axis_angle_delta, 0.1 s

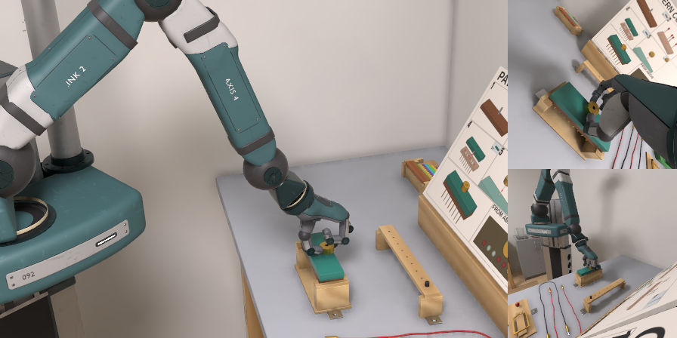R 262 488 75, 0 0 -100, 41 91 0, 9, tips 13 31 108, 22 65 108, 6 45 69. Base. Camera 1064 -379 837, -67 59 -44, 68 73 -6

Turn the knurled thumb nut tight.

position: 0.1 0.2 0.0; rotation: -0.83 -0.51 -0.20 0.1; gripper: 0.0; thumb: 0.7 0.2 -0.2; index: -0.4 -0.5 -0.2; middle: 0.0 0.0 -0.1
base: 0.0 0.0 0.0
